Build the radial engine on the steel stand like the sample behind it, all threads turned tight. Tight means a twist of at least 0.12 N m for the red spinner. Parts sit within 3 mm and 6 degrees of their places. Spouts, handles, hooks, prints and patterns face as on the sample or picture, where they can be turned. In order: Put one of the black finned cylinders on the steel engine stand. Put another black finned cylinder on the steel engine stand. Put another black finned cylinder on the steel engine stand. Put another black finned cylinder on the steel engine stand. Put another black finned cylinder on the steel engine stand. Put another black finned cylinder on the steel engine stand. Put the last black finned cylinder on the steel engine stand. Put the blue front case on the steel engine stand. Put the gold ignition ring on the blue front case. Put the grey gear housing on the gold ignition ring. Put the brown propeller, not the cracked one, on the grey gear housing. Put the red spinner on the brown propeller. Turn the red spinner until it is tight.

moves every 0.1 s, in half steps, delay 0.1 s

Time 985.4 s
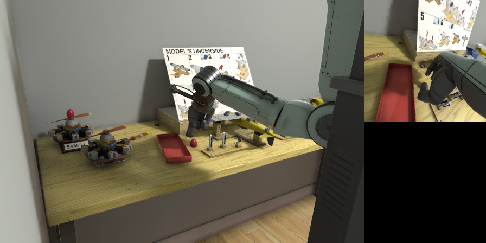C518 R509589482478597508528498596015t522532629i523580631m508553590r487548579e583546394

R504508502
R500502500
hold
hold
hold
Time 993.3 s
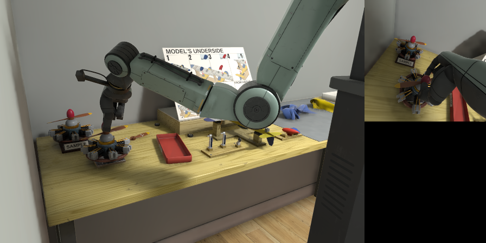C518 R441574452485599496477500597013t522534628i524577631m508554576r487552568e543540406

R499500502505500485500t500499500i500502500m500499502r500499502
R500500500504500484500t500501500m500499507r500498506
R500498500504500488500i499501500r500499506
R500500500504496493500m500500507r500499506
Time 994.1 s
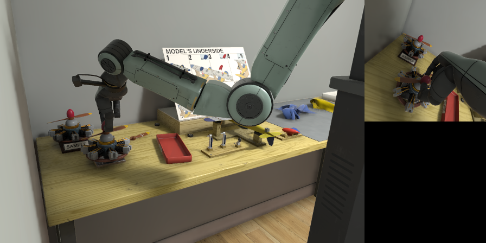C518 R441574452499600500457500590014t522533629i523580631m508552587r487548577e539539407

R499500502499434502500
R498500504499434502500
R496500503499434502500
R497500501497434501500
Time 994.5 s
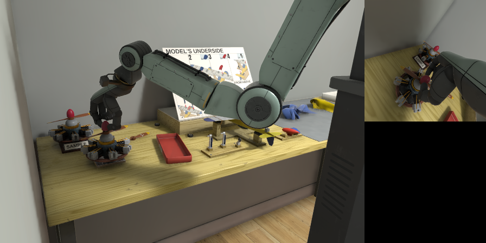C518 R441574453499600499418500558014t522533629i523580631m508552587r487548578e546541410

R497500501497436501500
R497500501496436503500
R499500502496436503500
R497498501497432501500
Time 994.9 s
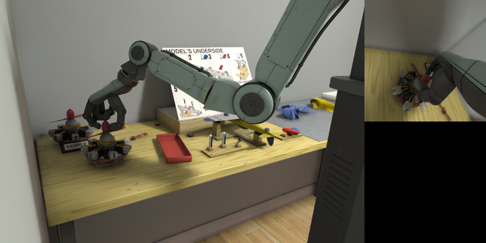C518 R441574452500600498402500518014t522533629i523580631m508552587r487548578e545540415

R497498501497430501500
R497498501497428501500
R498500499498424499500
R498500499498422499500
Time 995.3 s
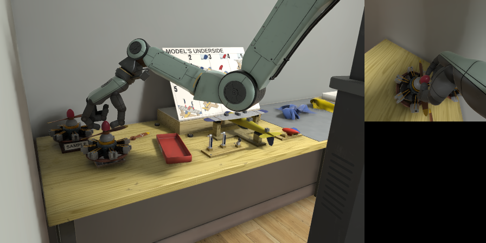C518 R440574452500600497409499459014t522533629i523580631m508552587r487548578e538535424

R497498496497422501500
R499498497498426499500
R499498497498428499500
R499498497496434498500r500500501
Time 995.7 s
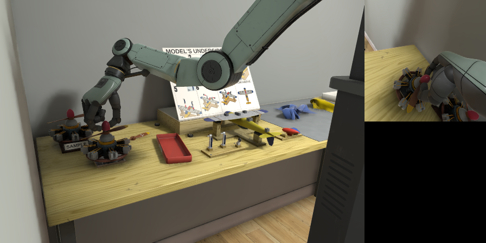C518 R440574452502600498447499415013t522533629i523580631m508552587r487548578e524524434

R499498497498442499500m500500501
R499498497500448500500
R501498498500450500500
R501498498500454500500
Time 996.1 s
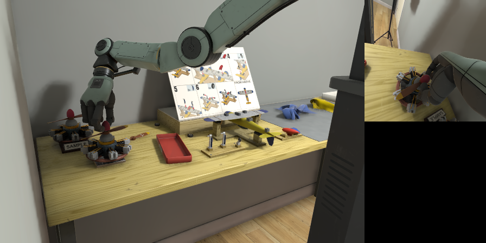C518 R440574451503600497489498401013t522533629i523580631m508552588r487548579e511510439

R500500500500462500500
R500500500501468498500m500500501r500500501
R500498500501482498500
hold
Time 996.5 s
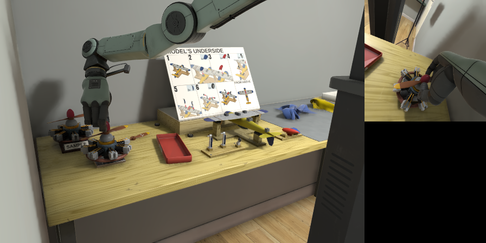C518 R440574451504600498517497401013t522534628i523580631m508552589r487548579e501496442

R500500500500500500500
hold
hold
R503500499502500505500t500502500i500498500
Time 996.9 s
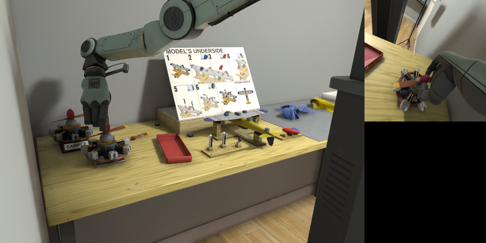C518 R440574451504600498517497402013t522534628i523580631m508552589r487548579e499494442

R504498497503498508500t500504500i501495500
Rt500504500i501495500
R503500499502500501500t500499500i501495500
Rt500501499i500498499
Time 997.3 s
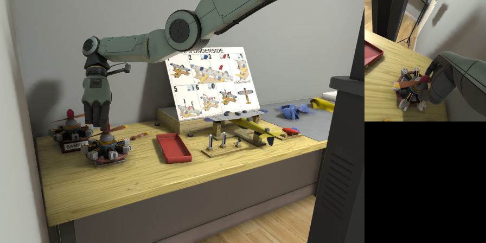C518 R440574451500600499518499402010t522535629i524576631m508552589r487548579e503501440

R500500500500504500500t501504498i501496498m500500498r500500498
R502500501498522499500t501508497i501494496m500500496r500500496
R501500503498542499500t501508497i501493497
R501500503499554502500t501509497i501492497m500500496r500500496
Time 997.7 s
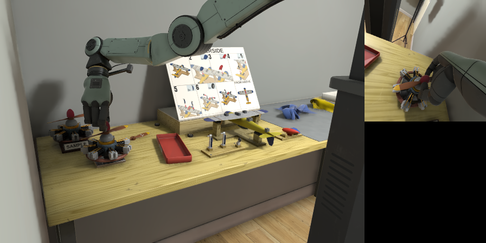C518 R440574451501600499507499400009t522535628i524575630m508552586r487548576e505504440

R501500503499562502500m500500496r500500497
R502500501499566502500m500500496r500500497
R501500503499572502500t502508497m500500496r500501497
R503500504496578503500
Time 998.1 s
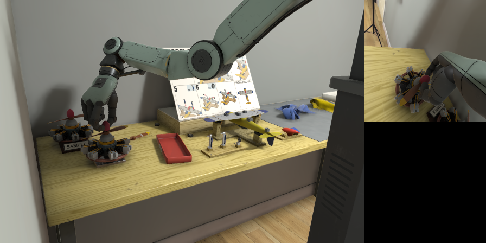C518 R440574452500600499460499408008t521536628i524575631m508552581r487549573e518518437

R504500502498580504500m500500496r500501497
R504500502499582502500
R502500501499580502500m500501498r500501498
R502502501499576502500
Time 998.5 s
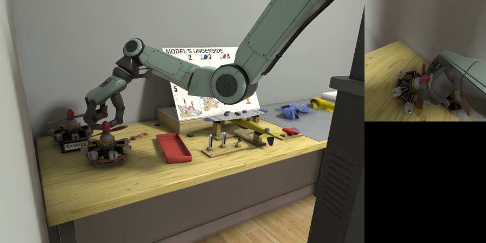C518 R440574452498600498414498449008t521536628i524575631m508552577r487550569e533532428

R502500501499574502500m500502499r500502498
R502500501499570502500
R502500501501568503500
R503500499501566503500
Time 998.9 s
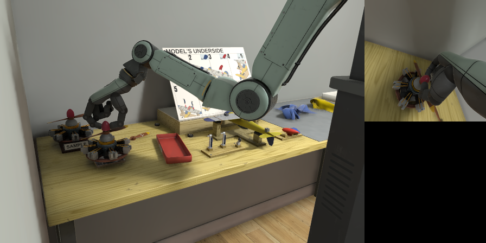C518 R441574453497600498400497501009t522536628i524575631m508554576r487552567e544539418

R503500499499564502500
R503500499500562500500
R501500498502562501500
R501502498502562501500
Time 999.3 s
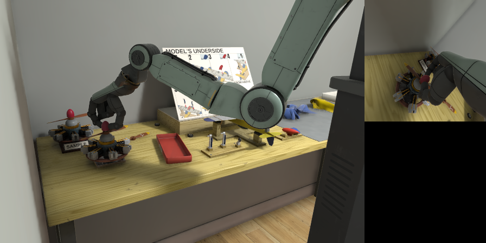C518 R441574453495600499412496548009t522536628i524575631m508554576r487552567e549542411

R501500498500562500500
R501500498500564500500
R501502498500566500500
R501500498500570500500
